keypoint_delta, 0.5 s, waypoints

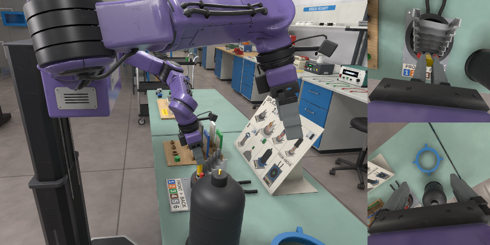R 223 188 476, 33 94 -8, -22 0 -97, 94. L 66 447 761, 30 95 5, 16 0 -99, 16. Base. Camera 583, 1 38 93, 100 -2 0

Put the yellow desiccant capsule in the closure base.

R500500500 L500511501497499516502500485 B500500500
